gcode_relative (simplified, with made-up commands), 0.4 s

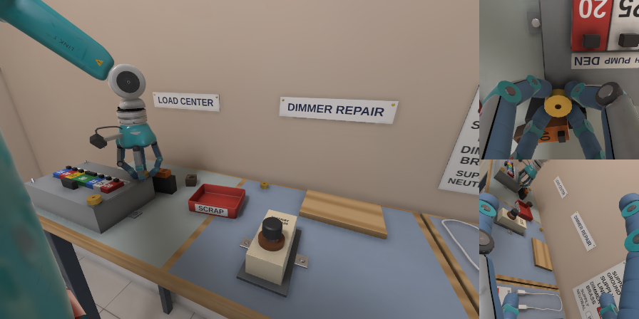R 402 -236 1166, 3 100 -7, 100 -3 5, 126, tips 0 -73 123, 72 0 123, 0 72 123, -72 0 123. L 272 578 927, -1 0 -100, -93 37 1, 22, tips 0 16 124, 18 0 123, 0 -19 123, -17 0 123. Base. Head 48 22. Camera 138 69 1152, 62 69 -37, 74 -67 0

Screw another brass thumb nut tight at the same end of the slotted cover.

T2 G91 G1 X0.2 Y0.3 Z0.1 A-0.4 B0.0 C-38.3 S4.3
T2 M100 (thumb) 0.0 -8.0 -4.5
T2 M100 (index) -8.4 0.0 -4.6
T2 M100 (middle) 0.0 8.8 -4.9
T2 M100 (ring) 10.2 0.0 -5.5
